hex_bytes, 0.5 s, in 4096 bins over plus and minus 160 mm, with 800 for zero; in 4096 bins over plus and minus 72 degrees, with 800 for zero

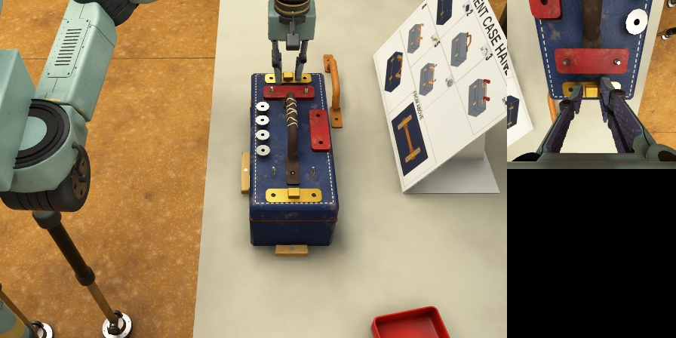R 62 687 794, 0 100 0, -100 0 1, 27. Base. Camera 1639, -1 78 62, 100 1 0

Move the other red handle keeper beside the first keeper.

80B7FC7477FF800839A50800800800
